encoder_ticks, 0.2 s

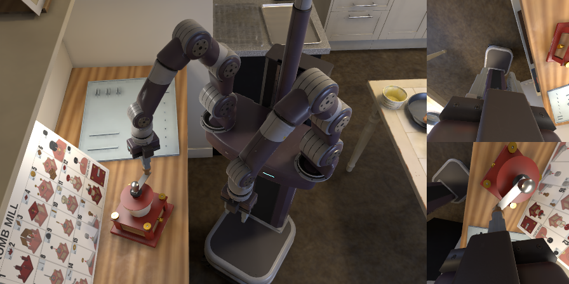R joints 24 -4 32 115 6 32 -92, 343 -300 240, 11 2 -99, 89 -45 9, 0. L joints -24 6 16 117 0 40 24, 344 60 256, 0 0 -100, 0 -100 0, 46. Torso joints 798. Base. Camera 847 290 1292, -53 -33 -78, -54 84 0
2319,2002,2407,3357,2121,2417,997,0,1772,2121,2235,3376,2051,2508,2320,46,798,0,0,2048

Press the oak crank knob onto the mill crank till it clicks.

2320,2012,2419,3355,2126,2396,991,0,1772,2124,2233,3372,2051,2512,2320,46,797,0,0,2048
